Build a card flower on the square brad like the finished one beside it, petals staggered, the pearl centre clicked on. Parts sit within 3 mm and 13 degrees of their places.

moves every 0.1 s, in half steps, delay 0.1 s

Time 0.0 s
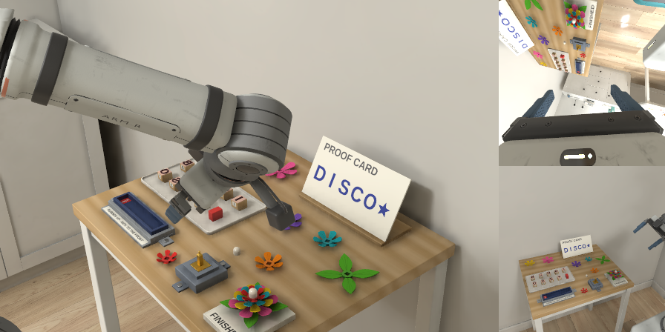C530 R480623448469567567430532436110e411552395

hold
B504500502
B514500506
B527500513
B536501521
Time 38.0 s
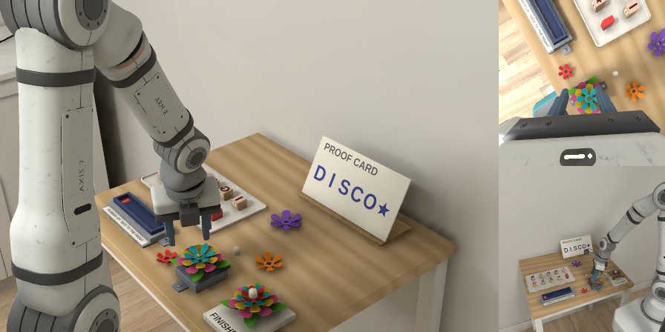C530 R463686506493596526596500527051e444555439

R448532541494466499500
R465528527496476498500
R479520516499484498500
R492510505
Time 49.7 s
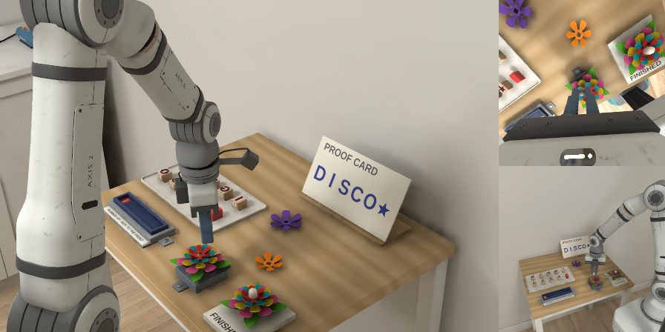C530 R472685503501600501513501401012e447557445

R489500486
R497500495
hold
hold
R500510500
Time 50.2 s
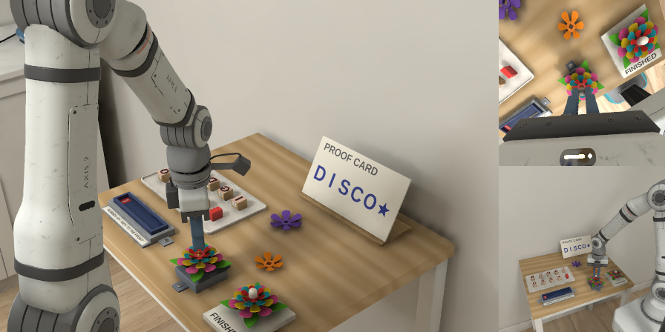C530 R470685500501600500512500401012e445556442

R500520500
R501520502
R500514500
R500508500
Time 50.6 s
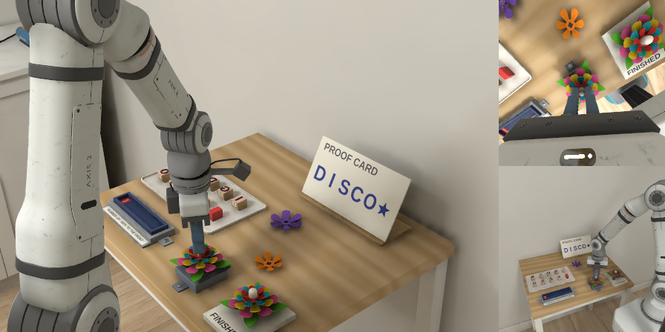C530 R470688500501600500512500401012e446557445

R500506500
R500504500
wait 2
R500508500
R500512500
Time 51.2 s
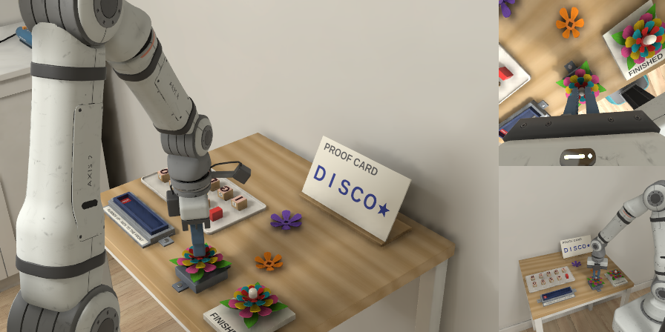C530 R470689500501600500512500401012e447558446

R500516500
R500520500500500500500
R500522500
R500520500
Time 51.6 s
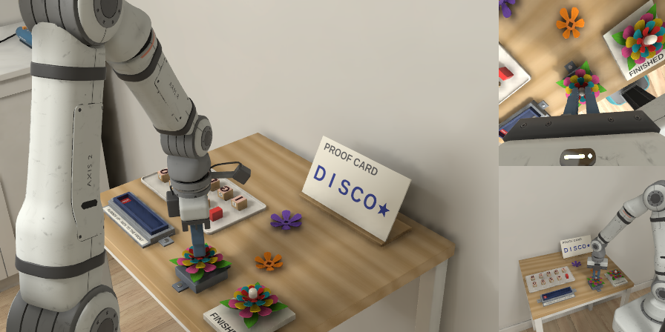C530 R470689500501600501512501401012e447558446

R500508500
R500498500
R500494500
R500492500
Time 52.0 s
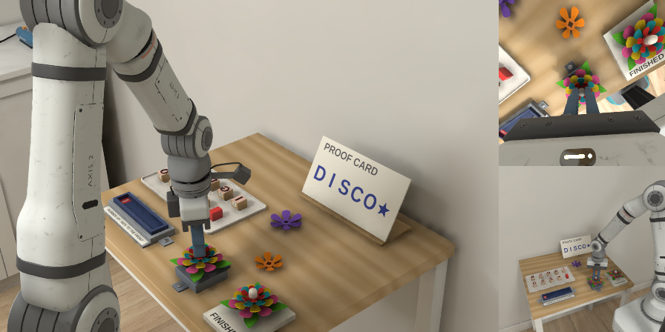C530 R470689500501600500512500401012e447558446

R500494500
R500496500
hold
hold
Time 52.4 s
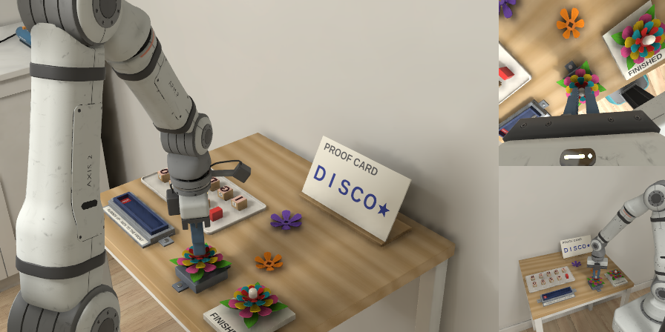C530 R470688500501600500512500401012e447557445

R500494500
R500490500
R500490500
hold
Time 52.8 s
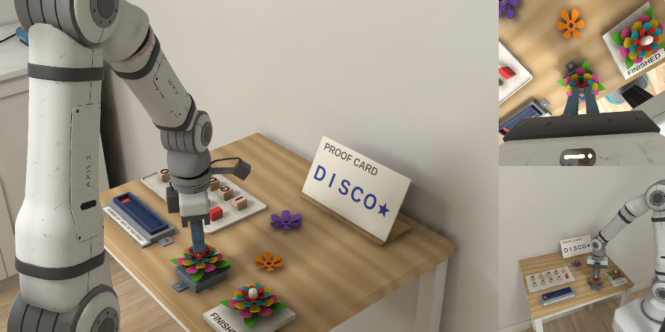C530 R470687500501600500512500401012e446557444

hold
hold
R499504498499500498500
R499508498501500497500
R497510499
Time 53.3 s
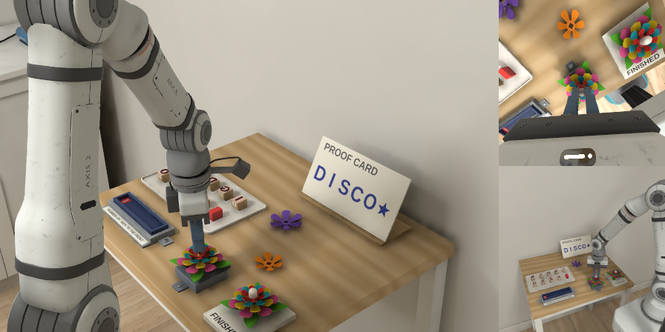C530 R470687500502600500512500401012e446557444

R498510501
R501510502
R500508500
hold
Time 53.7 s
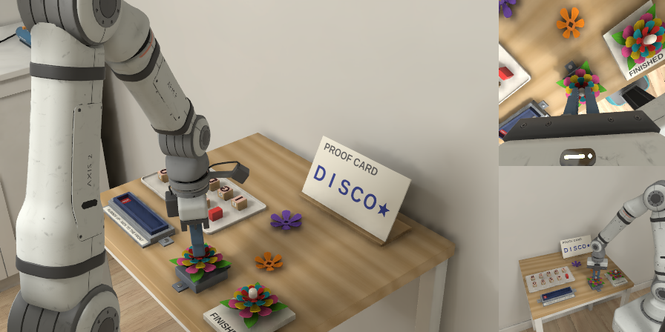C530 R470689500502600500512500401012e446557446

hold
hold
R500508500
R500514500
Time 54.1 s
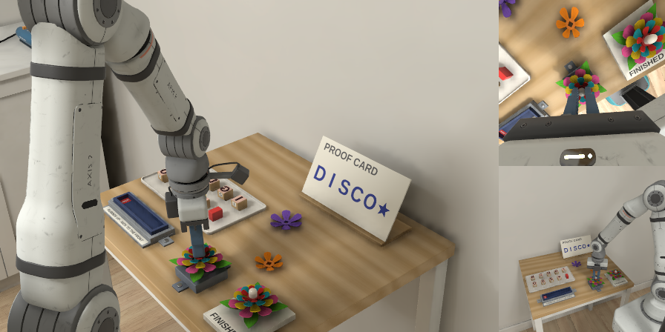C530 R469689500502600501512500401012e446558446

R500520500
R500524500
R500526500
R500522500
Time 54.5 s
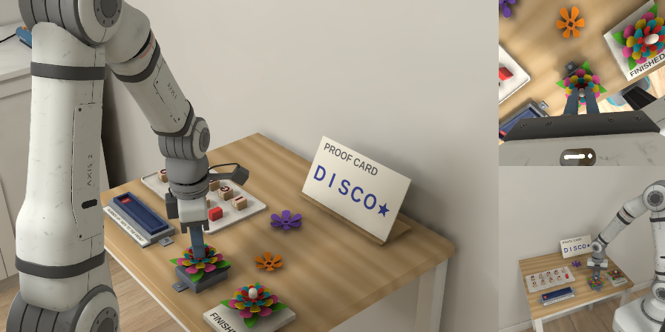C530 R470690500503600501512501401012e447558446

R500510500
R499500498
R499494498
R502492499
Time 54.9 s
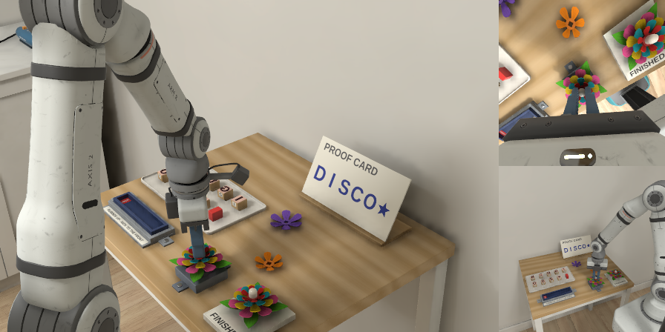C530 R469690500502600501512500401012e447558446

hold
R500496500
hold
hold
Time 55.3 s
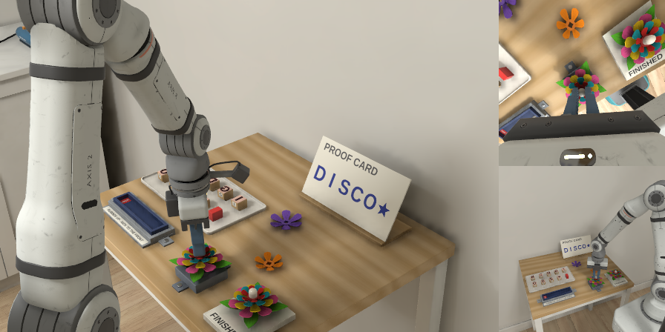C530 R470689500502600501512500401012e446557445

R500494500
R500490500
R500492500
hold
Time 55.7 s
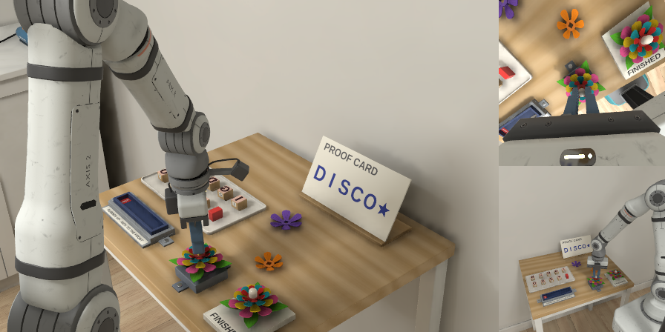C530 R469687500502600501512500401012e446557444

hold
hold
R500500500501500497500
R498504501500500496500
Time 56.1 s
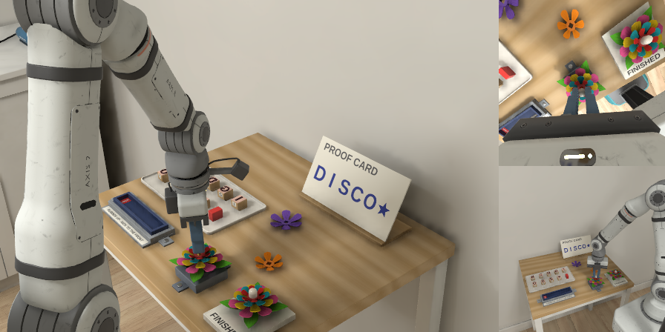C530 R470687500502600501512500401012e446557444

R498508501
R500510500
R502510499
hold
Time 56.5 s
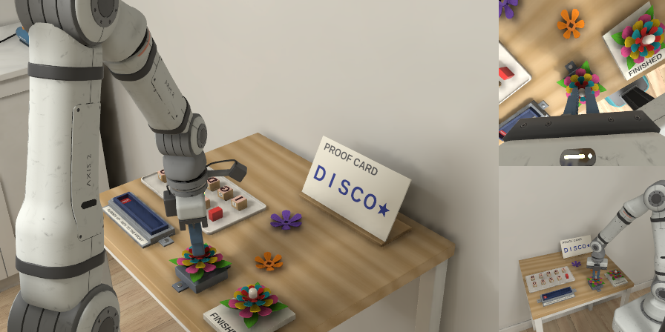C530 R469689500504600500512500401012e446557445

R500504500
hold
hold
hold
R499508498
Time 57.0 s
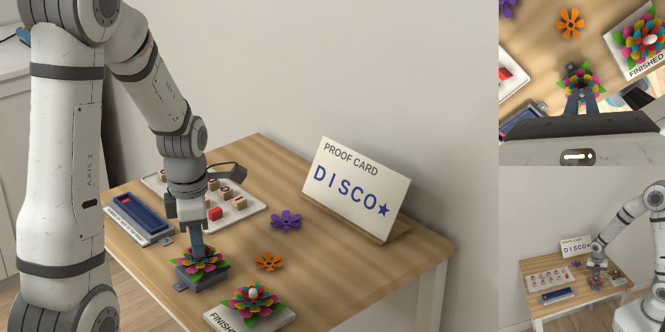C530 R469690500504600500512500401012e446558446

R500518500
R499524498
R499530498
hold
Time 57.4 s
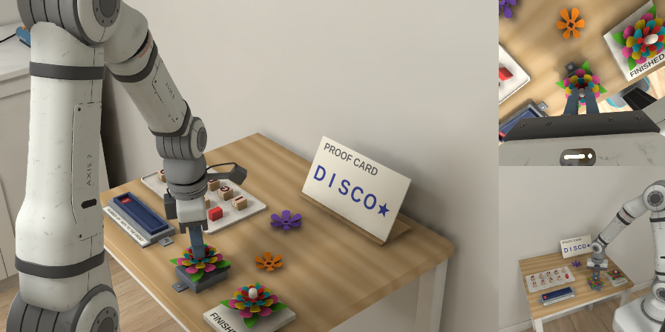C530 R469690500505600501512500401012e446558447

R499526498
R499514498
R499500498
R499494498
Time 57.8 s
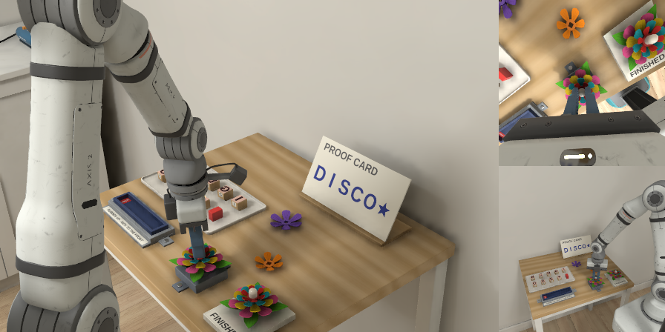C530 R470690500504600501512500401012e446558447

R499492498
R500492500
hold
hold
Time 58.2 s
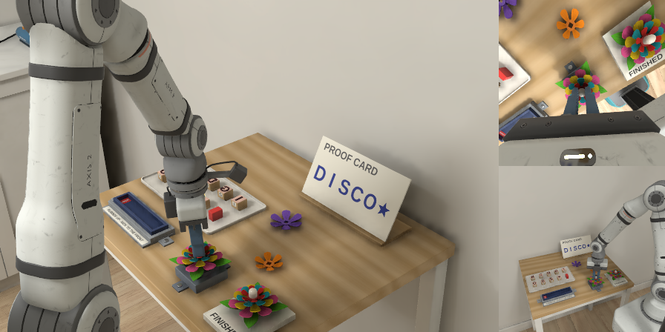C530 R469689500504600500512500401012e446557445

hold
R500504500
R500506500500500500510
R500506500500500500508
hold
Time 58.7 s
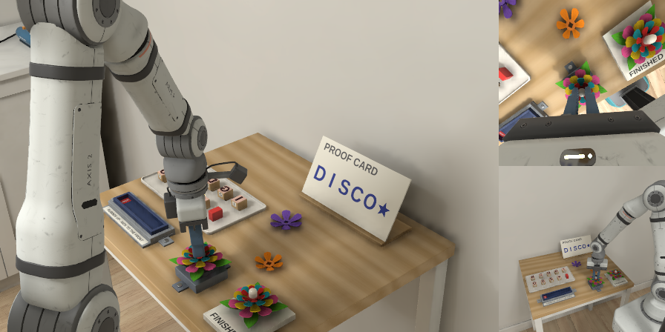C530 R469690500504600500512500401012e446558446

hold
R500504500
R499496498
R497482499501500497540
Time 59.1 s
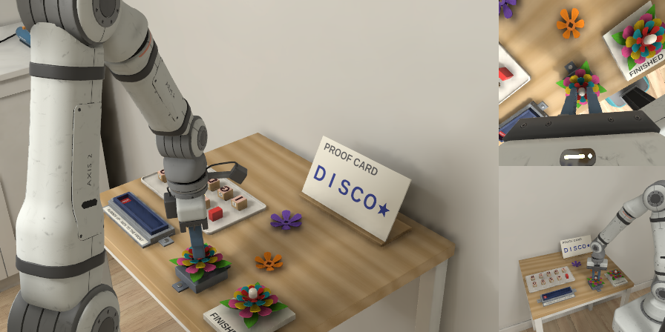C530 R469690500504600500512500401018e446558446

R490454499502500489540
R479430497503500479540
R462418493505500471540
R452424493504500469540
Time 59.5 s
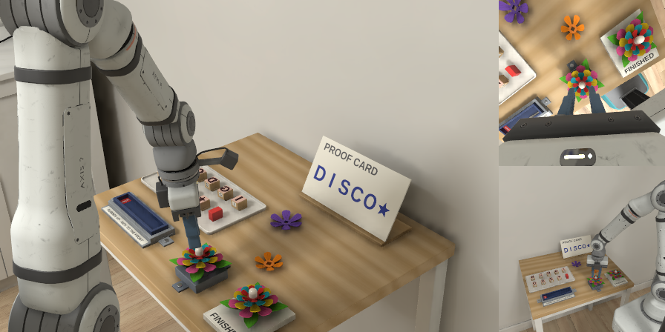C530 R467681500512599502512500401031e441555438

R456446495503500475540
R470470498501500483540
R486490500500500493540
R494496499501500497540
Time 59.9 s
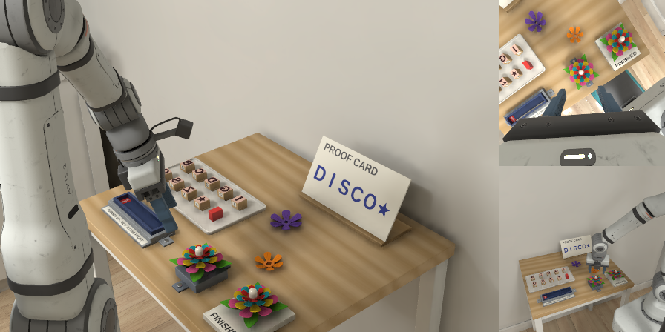C530 R459669499530595504512500401067e435553426

R499500498500500500534
hold
hold
hold
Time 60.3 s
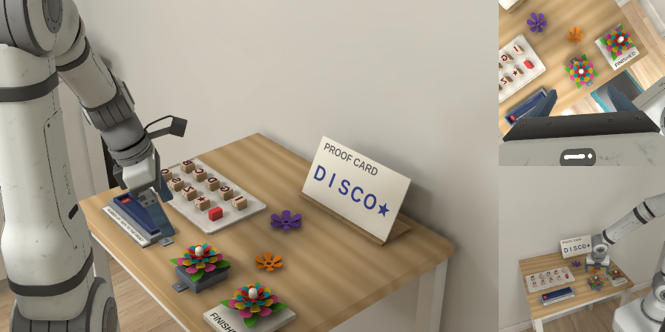C530 R458669499531595504512500401103e435553425

hold
hold
hold
hold
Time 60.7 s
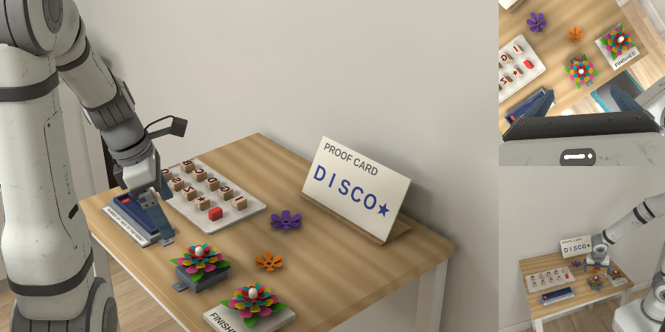C530 R458669499531595504512500401110e435553425

hold
hold
hold
hold
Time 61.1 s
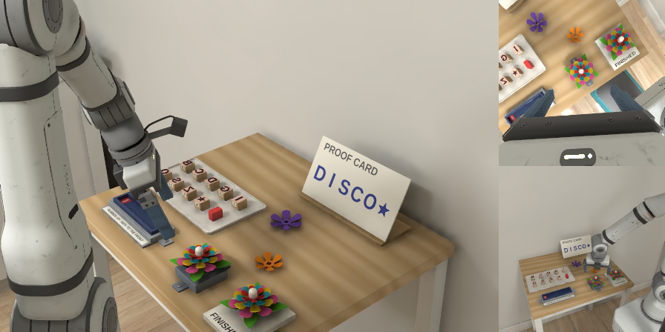C530 R458669499531595504512500401110e435553425

done
